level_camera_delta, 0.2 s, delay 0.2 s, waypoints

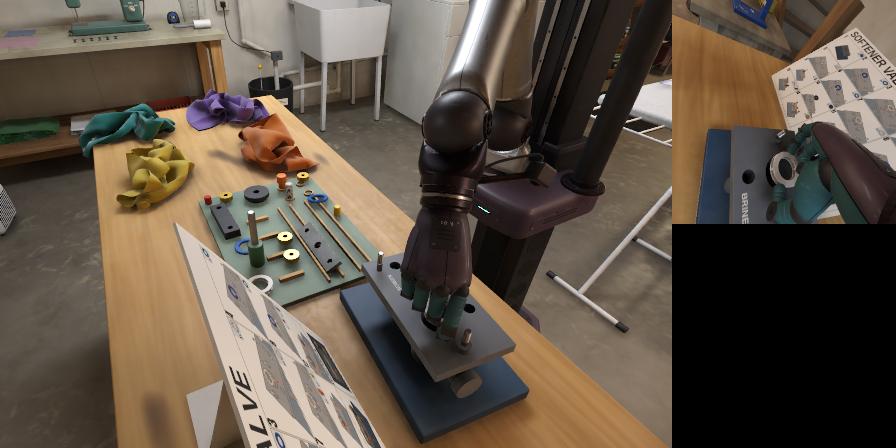R 137 396 341, 0 100 0, -21 0 -98, 25, tips 16 19 106, 17 74 108, 6 44 64, -10 42 58, -22 41 52. Base. Camera 492, 1 59 80, 100 -1 0

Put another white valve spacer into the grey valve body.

R500507501500500500486t500503500i500498500m500500500r500499501l501499502 B500500500
